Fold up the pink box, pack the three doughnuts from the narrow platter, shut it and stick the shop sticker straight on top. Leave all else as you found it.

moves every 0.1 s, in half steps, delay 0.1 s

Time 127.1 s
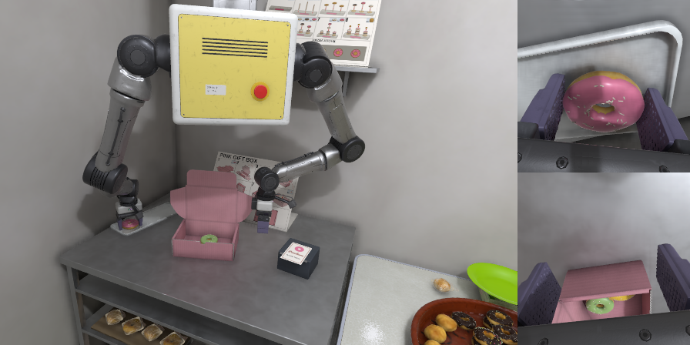C519 R513647518500600500494500400094e586572541 L373677557494599509415500447070e388590484

hold
L500500500500500500497
hold
hold
hold
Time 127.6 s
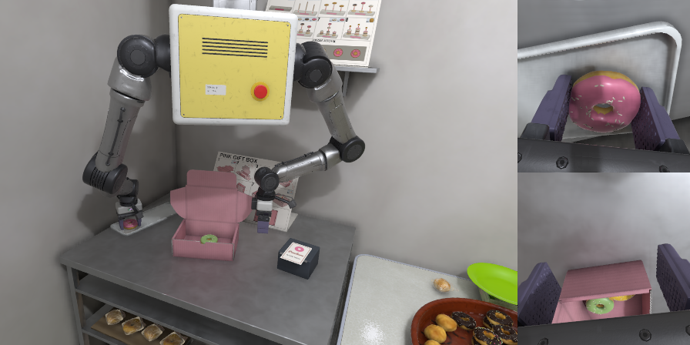C519 R513647518500600500494500400094e586572541 L373677557494599509415500447059e388590484

L500460500
L501420498
L511400490500502500500e467486447
L530410481500506500500
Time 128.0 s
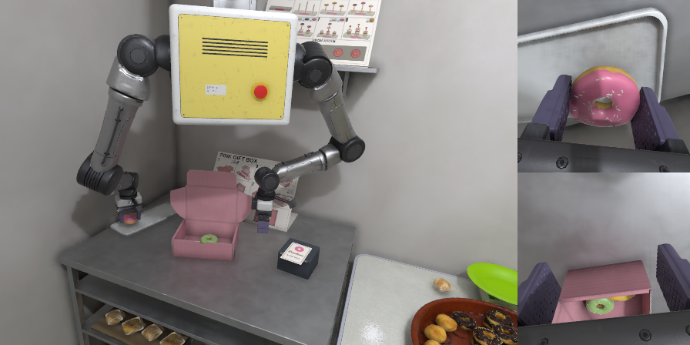C519 R513647518500600500494500400094e586572541 L374664557494599509415500447059e385588477

L565436462500516500500
L594464445498524499500
L612486432498528499500
R500500500 L614494432500528500500
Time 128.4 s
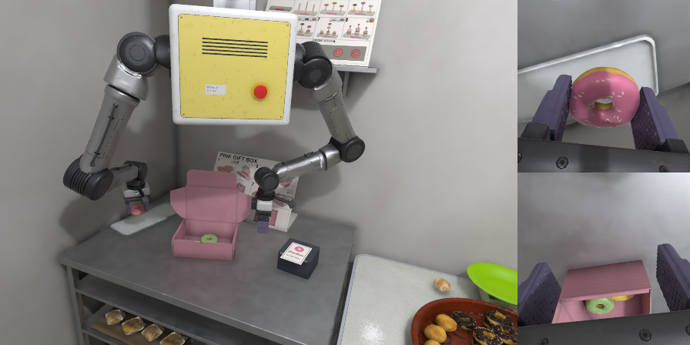C519 R513647518500600500494500400094e586572541 L390655547495599510408500460059e385588464

L615498434500528500500
L617498438498528499500
L617500443498528499500
L619500444500528500500
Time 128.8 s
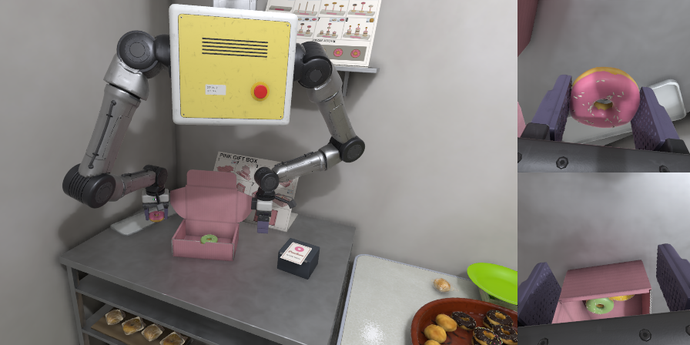C519 R513647518500600500494500400094e586572541 L411654536497599510403500477059e390588456

L619502444500528500500
L620502445500528500500
L620502445499528497500
L611502448498526499500
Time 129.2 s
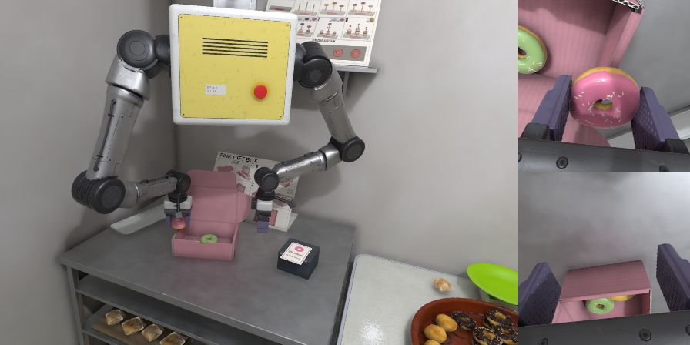C519 R513647518500600500494500400094e586572541 L436654525499599511400499497059e399589450

L572502467500516500500
L528502489500506500500
L498500499
hold
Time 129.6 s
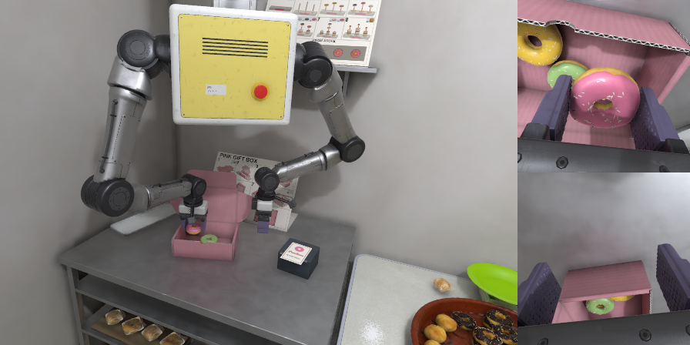C519 R513647518500600500494500400094e586572541 L448655519500599510400499506059e406590447

hold
L500538500
L499574502500502500500
L499588502
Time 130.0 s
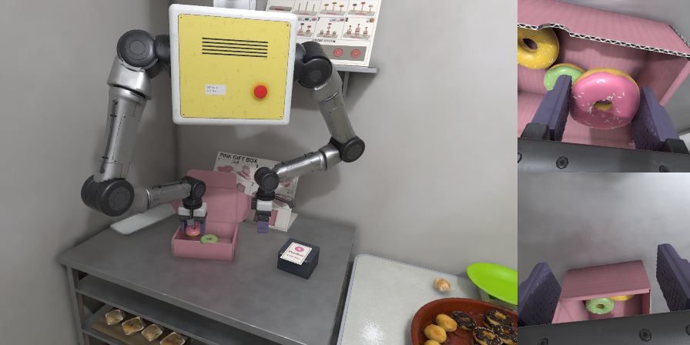C519 R513647518500600500494500400094e586572541 L448660519500599510400499506059e406590448

L499578502
L498564499
L501548498500500500515
L502524501
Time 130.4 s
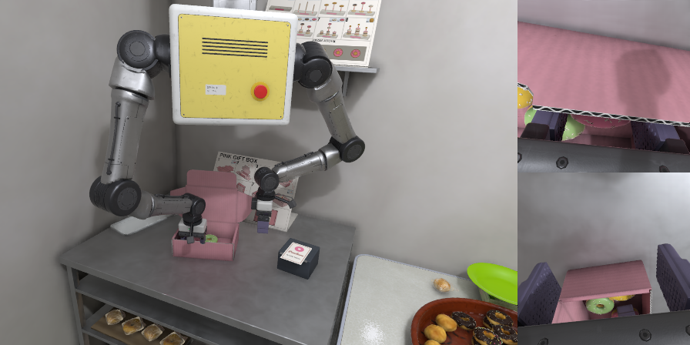C519 R513647518500600500494500400094e586572541 L448676519500599510400500507059e409592453

L500508500
hold
hold
L500500500
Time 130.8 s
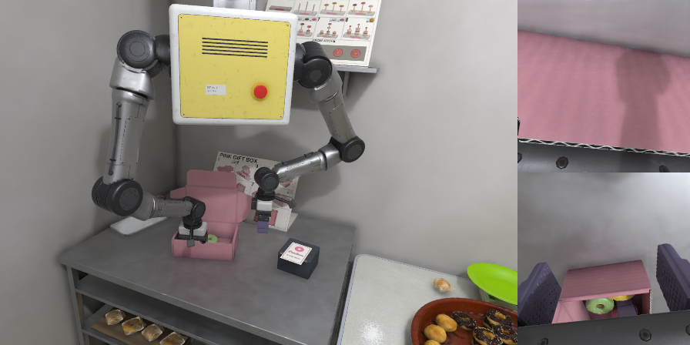C519 R513647518500600500494500400094e586572541 L448677519500599510400500507074e410592453

hold
hold
L500460500
L500418500e474488477
L500386500
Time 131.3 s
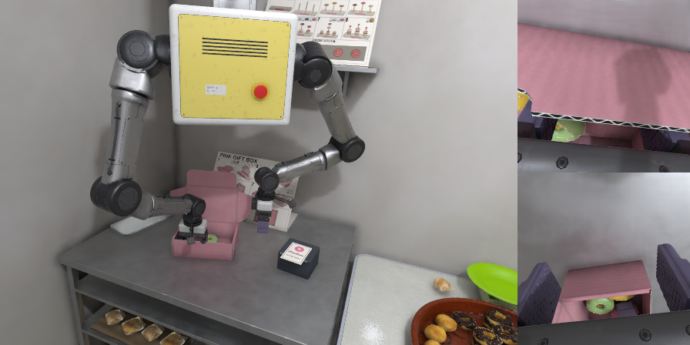C519 R513647518500600500494500400094e586572541 L448672520500599510400500507074e409592452

L499382502
L502418501
hold
hold
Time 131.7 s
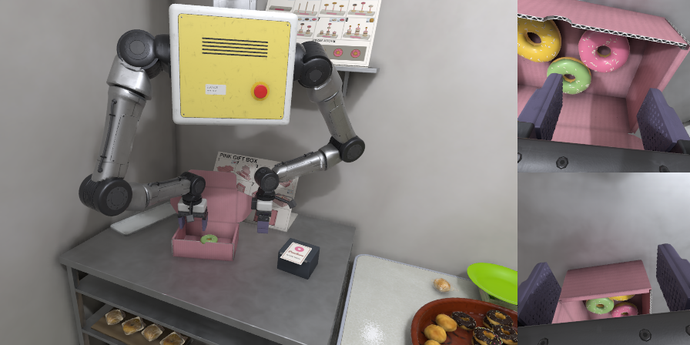C519 R513647518500600500494500400094e586572541 L448653520500599510400500507074e405590448

hold
B500500501
B498498509
B496494524
L502500497 B493489542
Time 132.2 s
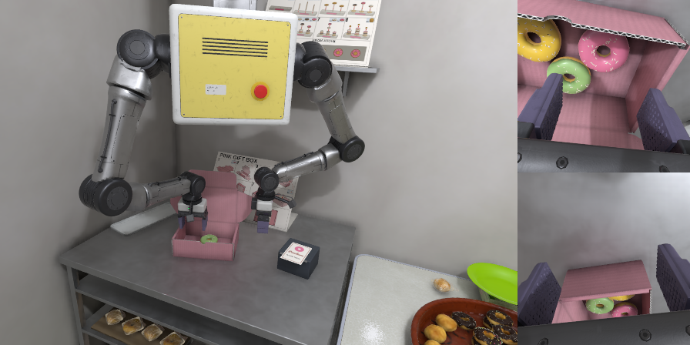C519 R512647518500600500495500400094e585572542 L448653519500599510400499507074e405590447

B491485557
B488483567
B486483571
B486484569
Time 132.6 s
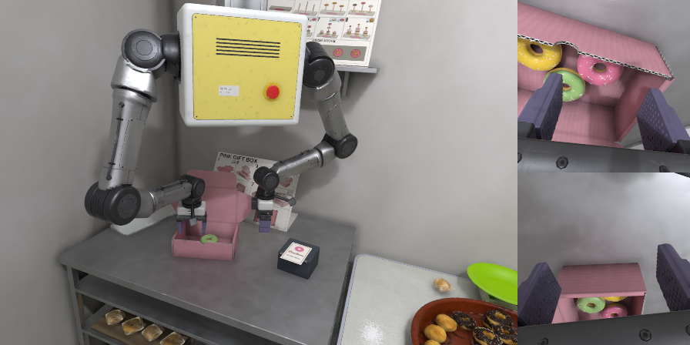C519 R513647520500600500510500400094e581572554 L448653511499599510400500492074e417590433

B487486561
B489489549
B493493534
B497497516
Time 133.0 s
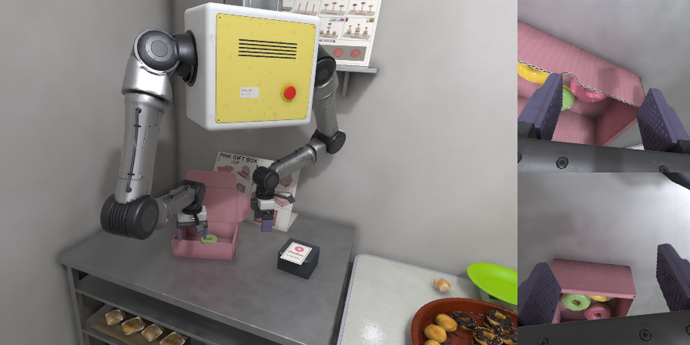C519 R512647520500600500528500404094e572572567 L450653499497599510404500473074e435590417

hold
hold
hold
hold
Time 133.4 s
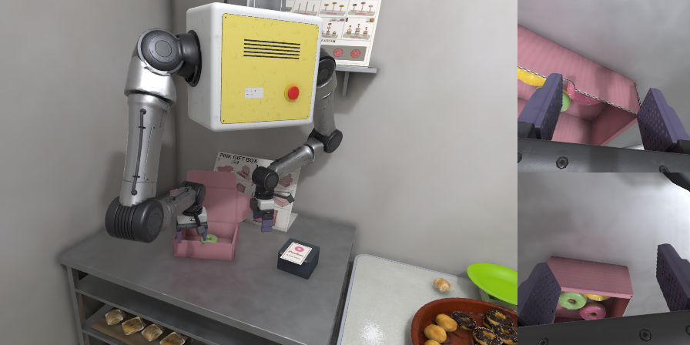C519 R512647520500600500530500404094e572572568 L450653499497599510404500472074e435590416

hold
R499484502497508520487 L496466514499526502490
R500468504496516537474 L493432531496554502479
R504460509496518549500 L491414541496568502500
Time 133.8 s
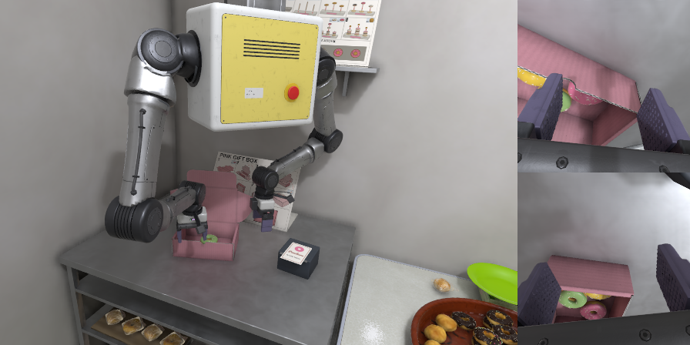C519 R511646520495600499528501404094e574571568 L450651499497600509403499477074e434590417

R502460508495518551461 L492416540496570502474
R500458507495520551500 L490416536496570502500
R499458513495520551462 L490414539496570502481
R498458529494522555500 L490416539496568502500
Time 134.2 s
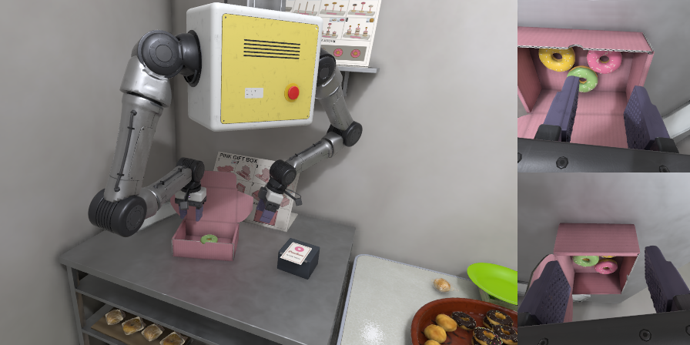C519 R511636522458591499511504401065e595561563 L448631508500600508405497531039e417591431

R499458548493522557500 L490416539496568502487
R498468581494520552500e562452475 L490416539496568502500
R492480601495516546500e545466476 L490416539496568502477
R494492576498510527500 L495422546496568502500e442478603
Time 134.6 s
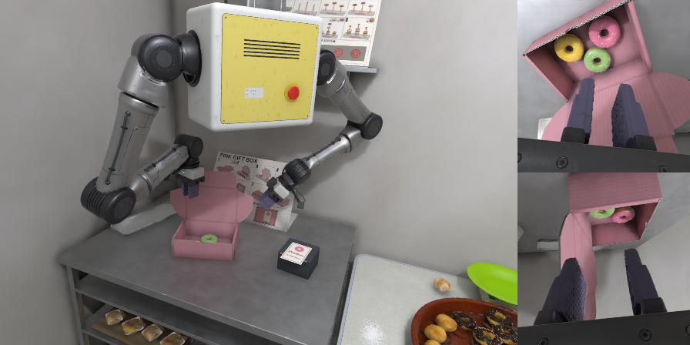C519 R511629531431572503497501400040e606553559 L446616515501600505426497568021e408590443

R500498531498504511500 L503432553496568502495e429460623
L520452571496568502500e434444647
R500502500 L536472590496566502500e451434660
L551488604495566501495e470420669
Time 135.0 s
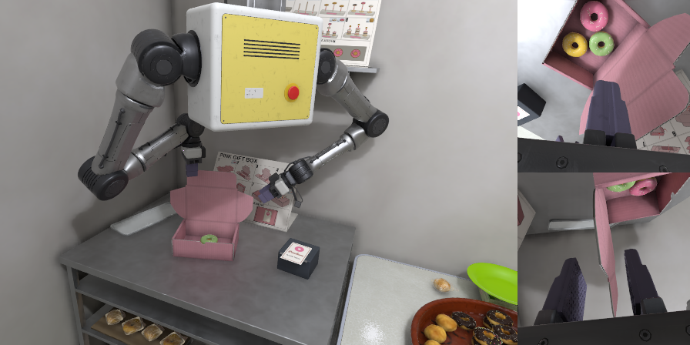C519 R510628541422563505493499400040e609551557 L447602526501600503467498594002e395583467

R500500500 L552494602496562500500e485412659
L534498567498540499500e494436602
L514500527e498472541
L503502502
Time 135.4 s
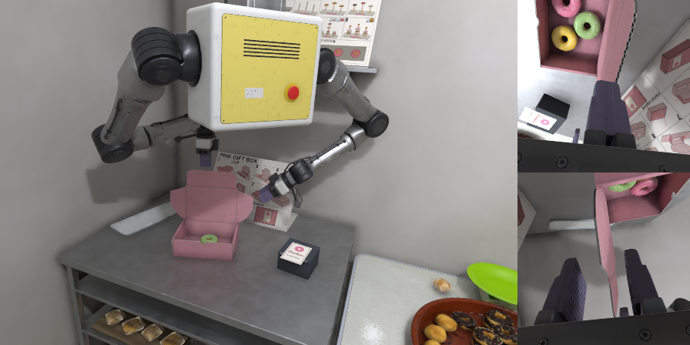C519 R510628541422563505493500400040e609551556 L456600545500600500507500600000e391567497

hold
hold
hold
hold
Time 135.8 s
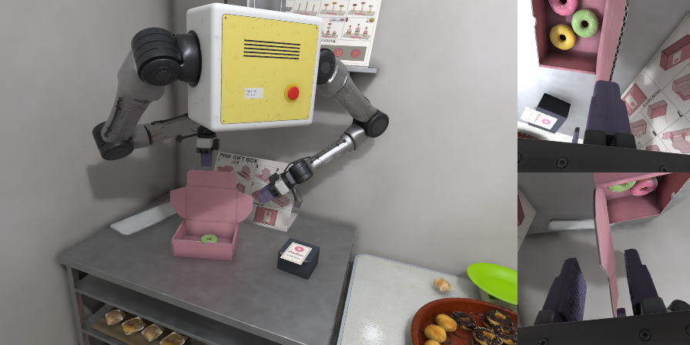C519 R510628541422563505493499400040e609551557 L456600545500600500508500600000e391567497

L500516504500498500500
L499532509
L500534507
L500524500
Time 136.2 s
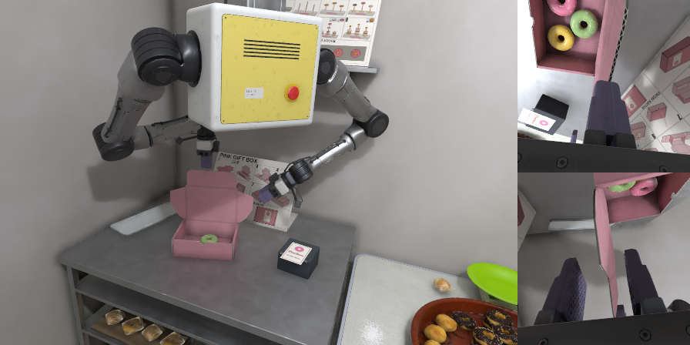C519 R510628541422563505493499400040e609551557 L456604546500600500507500600000e391568497

L499514483
L498512466
L496516453
L496524446
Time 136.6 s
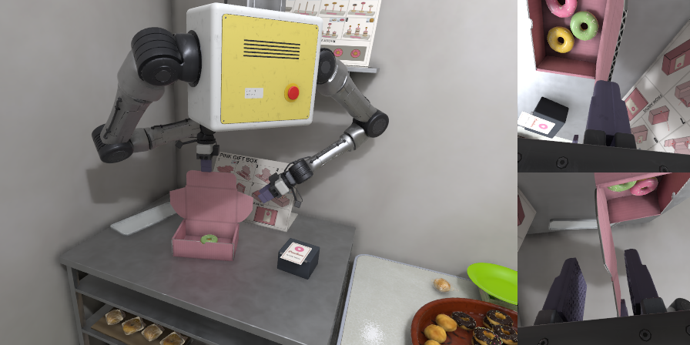C519 R510628541422563505493499400040e609551557 L456606544500600501507499600000e391569495

L495538439
L495552436
L496568449
L498568466
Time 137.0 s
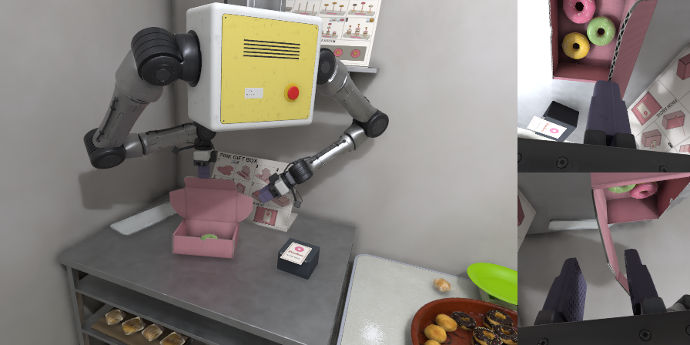C519 R510629541422563505493499400040e609551557 L455610532500600500507500600000e388571487

L499562478
L500554481
L500552493
L500542504
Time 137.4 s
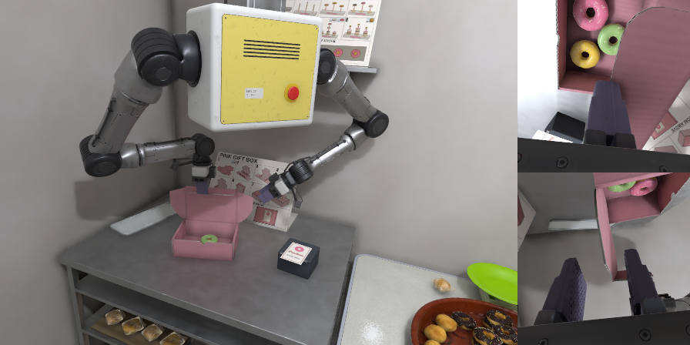C519 R510628541422563505493499400040e609551557 L455622527500600500507500600000e388574480

L500494512
L500442512500498500512
L496416521
L487420529499500497510
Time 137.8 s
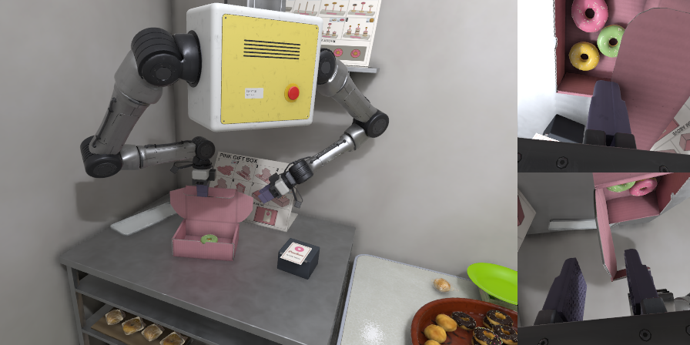C519 R510628541422563505493499400040e609551557 L455622528501600500506500600000e388574481

L450442533498500485500
L410466529498500473511
L382480524498500466500
L379486525498500461518
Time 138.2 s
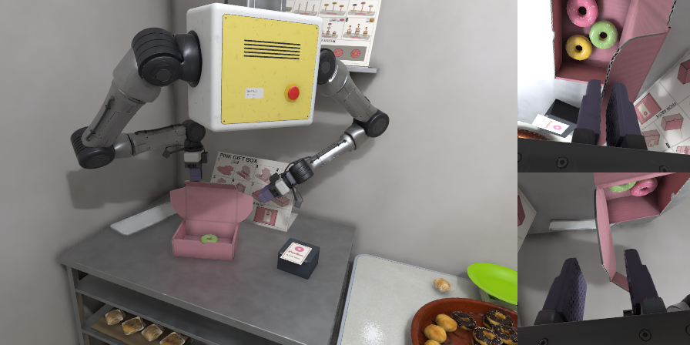C519 R510628541422563505493499400040e609551557 L446610534510599499506500600010e380567480

L383492527497500458500
L388502530498500457516
L413536536496500449500
L441570539494498440505
